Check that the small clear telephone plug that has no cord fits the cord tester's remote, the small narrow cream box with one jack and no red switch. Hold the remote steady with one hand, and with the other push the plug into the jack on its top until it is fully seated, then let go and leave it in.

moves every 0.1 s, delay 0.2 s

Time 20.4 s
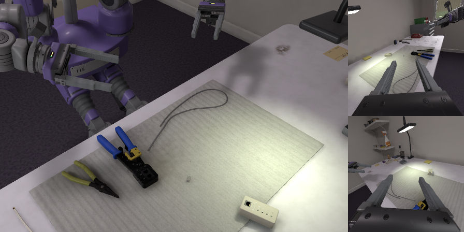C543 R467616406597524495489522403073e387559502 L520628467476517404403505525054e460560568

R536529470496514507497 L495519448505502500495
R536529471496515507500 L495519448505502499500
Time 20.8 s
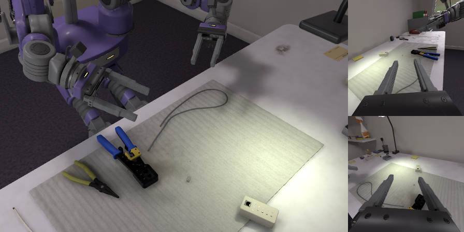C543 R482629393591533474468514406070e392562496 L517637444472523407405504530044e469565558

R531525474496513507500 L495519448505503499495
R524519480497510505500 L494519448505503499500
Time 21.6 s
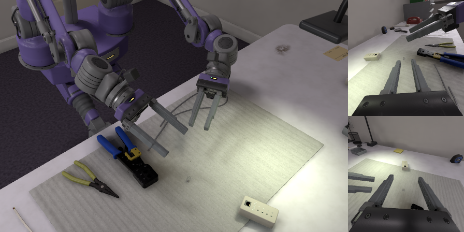C543 R499643379577540451445502416070e402570487 L512653398466536413407502537029e479588532

L493524462504502500497
L494522473503501500497
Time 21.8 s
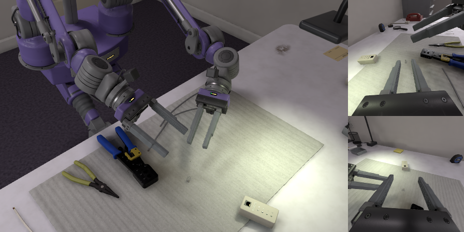C543 R499643379577540451445502416070e402570487 L511658387464539415408501539029e481597525

L496517485
L497509494500500499500
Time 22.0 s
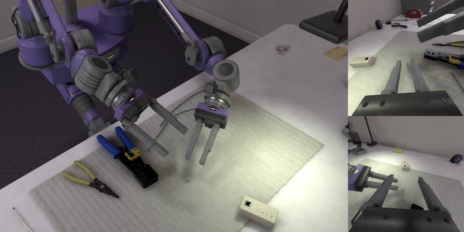C543 R499643379577540451445502416070e402570487 L509663380463541417409500541026e481608519

L498504498
L500501500500500500500
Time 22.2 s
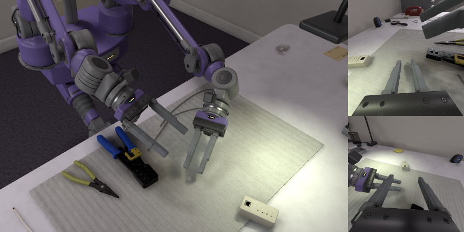C543 R499643379577540451445502416070e402570487 L508666377463542417409500541026e481614516

hold
hold
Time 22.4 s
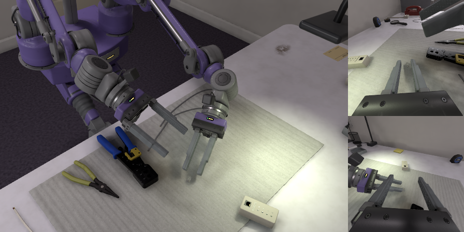C543 R499643379577540451445502416070e402570487 L508667377463542417409500541026e481614516

hold
L498502499
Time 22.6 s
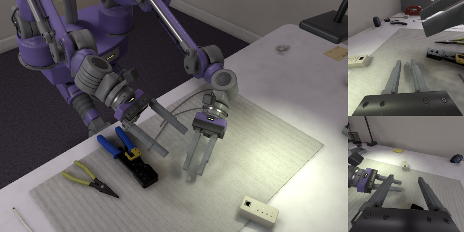C543 R499643379577540451445502416070e402570487 L508667377463542417409500541026e481615516

L497505497500500500496
L496506497
L497507498500501500493
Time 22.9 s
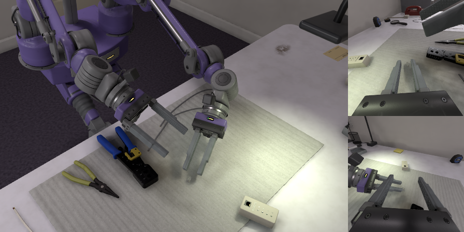C543 R499643379577540451445502416070e402570487 L508667377463542417409500541026e481615516

L498507498
L499505499
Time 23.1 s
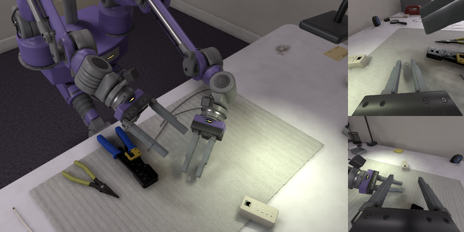C543 R499643379577540451445502416070e402570487 L507669376463542417409500541026e481616515

L500503500
L500502500
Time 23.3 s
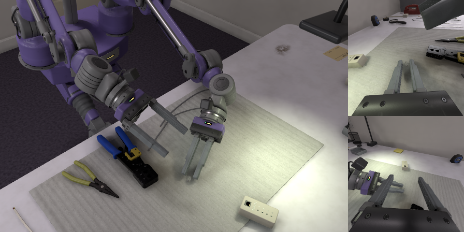C543 R499643379577540451445502416070e402570487 L507670376462542418409500542019e481617515

hold
L500501500500500500489
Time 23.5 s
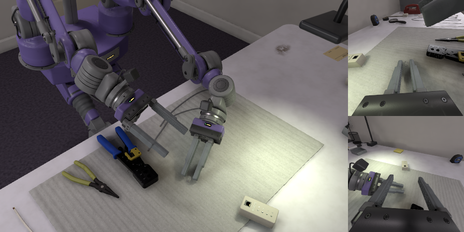C543 R499643379577540451445502416070e402570487 L506671376462542418409500542019e481617515

hold
hold
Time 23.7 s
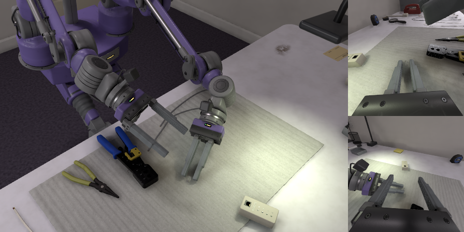C543 R499643379577540451445502416070e402570487 L506671376462542418409500542019e481618515

hold
L500499500
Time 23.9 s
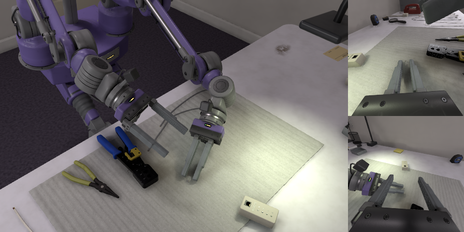C543 R499643379577540451445502416070e402570487 L506671376462542418409500542013e481618515

L500495500
L500490500
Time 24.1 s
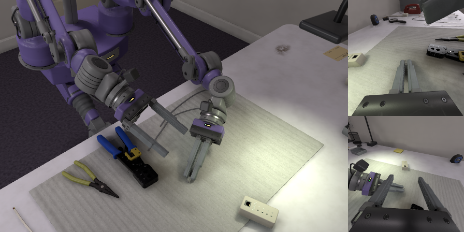C543 R499643379577540451445502416070e402570487 L506671376462542418409500542007e481618515

L500487500
L500488500
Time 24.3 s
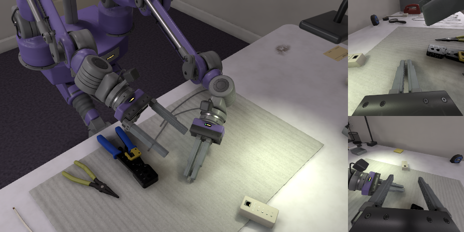C543 R499643379577540451445502416070e402570487 L506670376462542418409500542007e481617515

L500493500
L500497500
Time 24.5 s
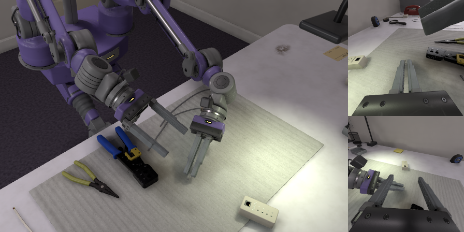C543 R499643379577540451445502416070e402570487 L506668376462542418409500542007e481616515

hold
hold
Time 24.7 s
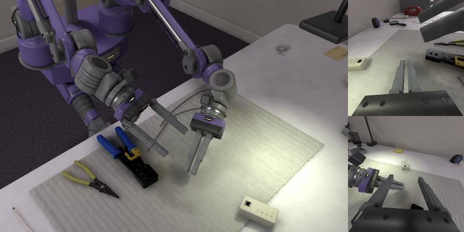C543 R499643379577540451445502416070e402570487 L506666376462542418409500542007e481615515

R510504494 L500494501501500498500
R521508487500500500497 L501487503503501496500
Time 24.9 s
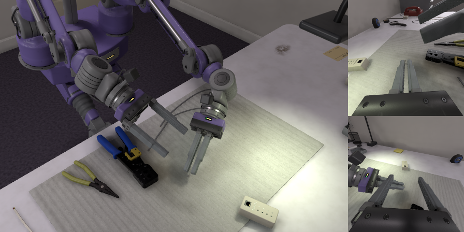C543 R499643379577540451445502416070e402570487 L506666376462542418409500542007e481615515

R533513480 L505481514507503492500
R541516475 L508477526510504489500
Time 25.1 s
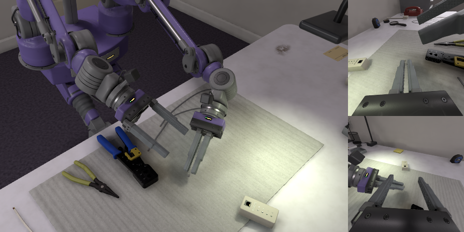C543 R501643378577540451445502416070e403571486 L506665376462543418409501542007e480614516

R545518473 L510476533511504487500
R545519473 L511478535511505486500
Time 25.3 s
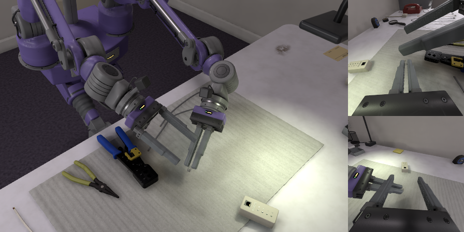C543 R508646374577540451446502416067e407575481 L507661378463549421410504544007e480610517

R542521474 L512480535511505486500
R537522478 L511481535511505486500
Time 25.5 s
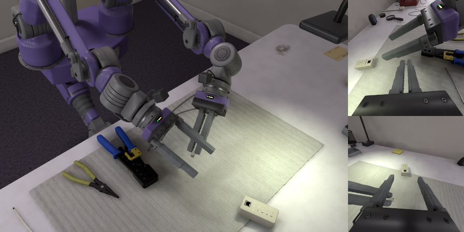C543 R517650368577540451446502416067e413583475 L509655385466558426412509547007e479602521

R526521484 L511481536511505487500
R515517490 L511480536511505487500
